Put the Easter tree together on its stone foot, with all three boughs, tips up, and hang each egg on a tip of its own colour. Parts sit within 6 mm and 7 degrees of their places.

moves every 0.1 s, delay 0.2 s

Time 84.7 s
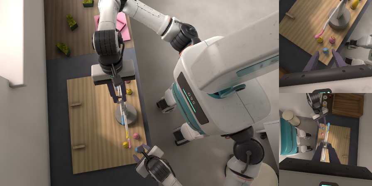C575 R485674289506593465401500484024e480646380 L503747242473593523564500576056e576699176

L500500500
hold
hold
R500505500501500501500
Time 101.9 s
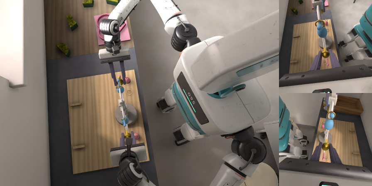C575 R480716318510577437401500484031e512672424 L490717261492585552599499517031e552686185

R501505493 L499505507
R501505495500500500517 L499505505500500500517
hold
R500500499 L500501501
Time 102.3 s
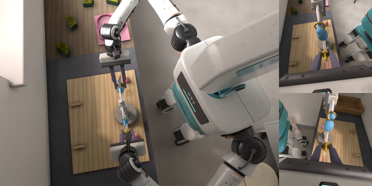C575 R481719315510577438401500484031e510672423 L489719265492585552599499517031e550687186

hold
hold
hold
hold
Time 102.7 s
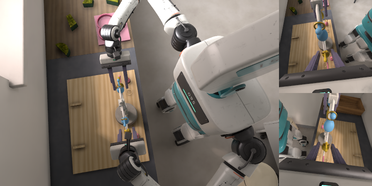C575 R481719314510577437401500484048e510672423 L489719265492585552599499517048e550688186

hold
hold
R498493510 L501492492
R497487521 L503486482
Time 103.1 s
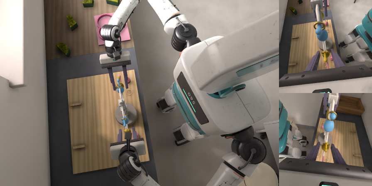C575 R481719314510577437401500484048e510672423 L489719265492585552599499517048e550688186

R498489530499503500500 L505487475
R500498534499507500508e538503517 L507493471501500500508
R503514536498511500500e551506517 L509505466503501500500e527503483
R507530536497514500500 L512519463505501501500
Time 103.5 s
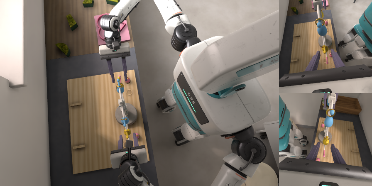C575 R480715327507577436401500490048e522672428 L491714255491585552598499517048e556686182

R511539531496516500500 L514530469507500501500
R514544525497516500500 L513537480508500501500
R512545519498514500500e542497501 L510541498507500501500
R510543514498513500500e529499499 L507543514507500501500
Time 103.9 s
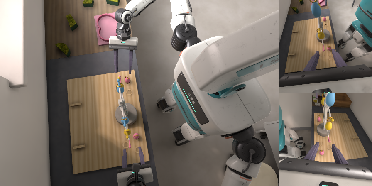C575 R484731340491573432401500513056e549672433 L497726242490579561599499517056e571693175

R507535508498511500500 L505539524506500501500
R504525503499508500500 L504532526505500501500
R502515501500504500500 L503524522503500501500
R500506500 L502516516502500501500
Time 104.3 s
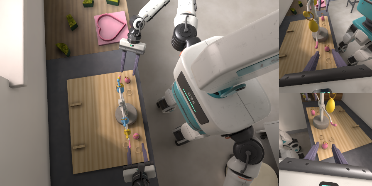C575 R488747344479570432404500529056e557672432 L500743250489572568599499517056e576702177

R500502500 L501509509
L500504504
hold
hold
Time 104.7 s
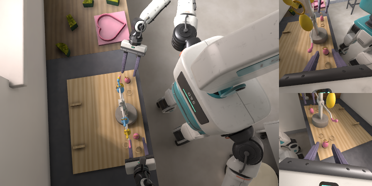C575 R488749344479571432405500530056e557672432 L500748255488571569599500516056e577705178

hold
R497508494 L499509506501500500500
R495517488 L498517512
R496518487 L498519514
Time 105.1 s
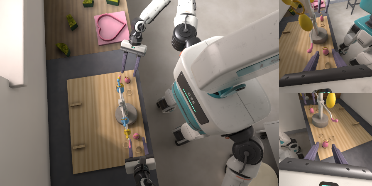C575 R487750343479571432405500530056e554672433 L500750256488571570599500516056e576706179

R497515489500501500500 L498515511
R497512492 L499512509
R498510493 L499511507
R499506496 L499507505
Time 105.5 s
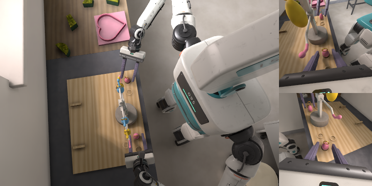C575 R485757338478571433405500531056e543672433 L499757262489571570599500516056e575710182

hold
hold
R500499500500500500472 L500499500500500500472
hold
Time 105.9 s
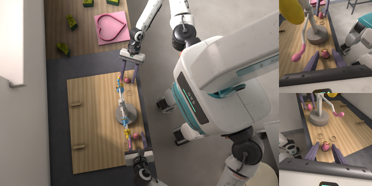C575 R485758337478571433405500531056e541672432 L499759263488571570599500516056e574711182

hold
hold
hold
hold
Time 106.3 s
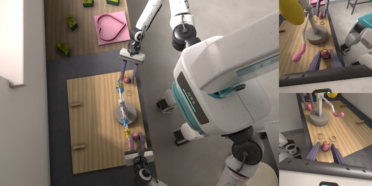C575 R485758337478571433405500531031e541672432 L499758263489571570599500516031e574711182

R500499500 L500499499
R500493500500499500500e506503501 L500495499
R499486501500497500500e510505501 L500489497
R497481502500492500500 L501483489
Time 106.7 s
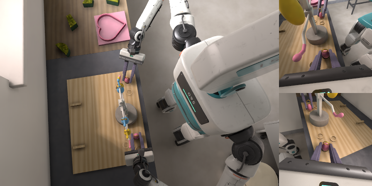C575 R485756337479571432404500530031e542672433 L499757262489571570599500516031e574710182

R495478503500487500500 L501479480
R494477502500484500500 L499476473
R493477501500482500500 L496473468
R493479500500482500500 L492473469
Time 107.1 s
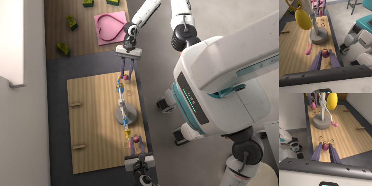C575 R483748338491571430401500513031e542674433 L499748254488571570599500517031e576706179

R493482499499482500500 L489476476
R492484497499482500500 L489480488501500500500
R492485495500483500500 L490484499
R494488493500487500500 L494490502
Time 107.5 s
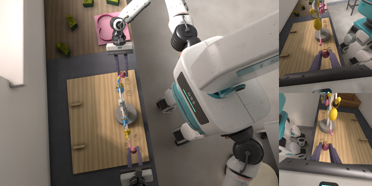C575 R480739338511570429401500485031e531675431 L495738244488570570599500517031e575701177

R496492492500491500500 L498496502
R498496494
R499498497500499500500 L500500500500500501500
hold
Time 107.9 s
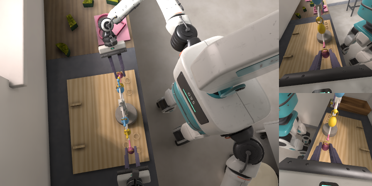C575 R478735335521570432404500470031e521675428 L493735245488570571599500516031e573700178

hold
hold
R501501495 L499501505499500499500
R502501490 L498501510498500498500
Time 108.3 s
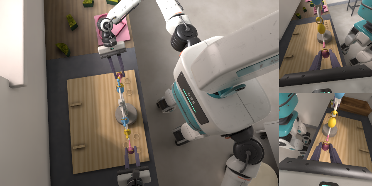C575 R478735334521570432405500470031e521675428 L493735245488570571599501516031e573700177

R502502489 L497502512
R501503489 L498504511
R502505490 L499505510
R502506490 L499506510
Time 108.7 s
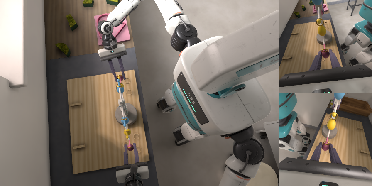C575 R479736329521570432404500470031e518674427 L492736250489571569599499516031e570701179

R502506491 L498506510
R501505491 L498506509
R501505493 L499505507
R501504496500500500517 L500504505500500500517
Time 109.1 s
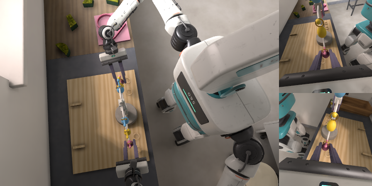C575 R480738326521570432405500470031e515674425 L491739254489571569599499516031e568702180

R500502498 L500503503
R500501499
hold
hold
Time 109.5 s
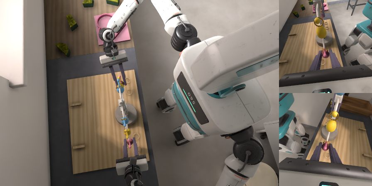C575 R480740324521570432405500470031e514674425 L491740255489571569599499516048e568703181

hold
hold
hold
hold
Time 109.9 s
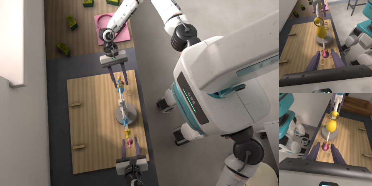C575 R480740324521570432405500470048e514674425 L491740255489571569599499516048e568703181

hold
R497494510 L501493489
R494487521 L503486478499499500500
R494484527502503500500 L507483472497497499500
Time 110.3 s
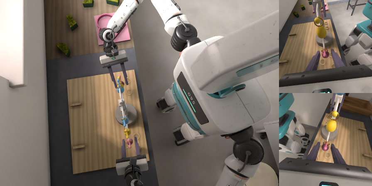C575 R479739326521570432405500470048e515674425 L492739253489571569599499516048e569702180

R496485530504506500500 L510483471495494498500
R500485531507510500500e530506509 L515482469493490497500
R504484531509514500500e534507509 L518481469490487496500
R506483529510515500500e534505508 L521479471489486496500
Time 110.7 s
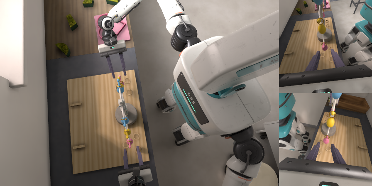C575 R478732339515574435402501479048e527675430 L496731240484576563597498526048e576696175

R508483527511515500500e530506505 L521478472488486496500
R510482526511515499500e528506504 L521478474489487495500
R511482526510515499500e527503503 L519479476490487495500
R512484525510514500500 L516484480492490496500
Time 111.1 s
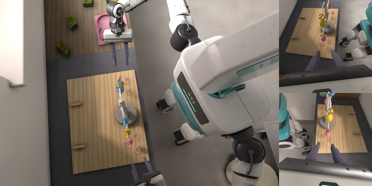C575 R481724352500584446400503504048e541678432 L505721228478587544588499547048e586686170

R512486522509513500500 L512488485494493498500
R509489517507510500500 L506494492497496499500
R506492512505507499500
R502496506503504499500
